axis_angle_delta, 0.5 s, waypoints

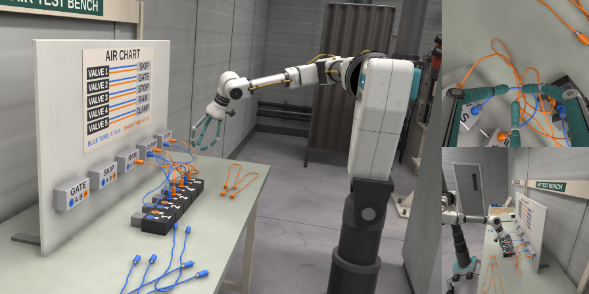R 598 -565 159, 40 -7 -91, -26 95 -19, 26, tips 0 -19 199, 17 10 199, -16 10 199. Base. Camera 153 1034 607, 21 -94 -26, -97 -23 7

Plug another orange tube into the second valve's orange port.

position: -12.1 0.4 -7.5; rotation: 0.49 0.49 0.72 31.8; thumb: 0.0 0.0 0.0; index: 0.0 0.0 0.0; middle: 0.0 0.0 0.0
base: 0.0 0.0 0.0
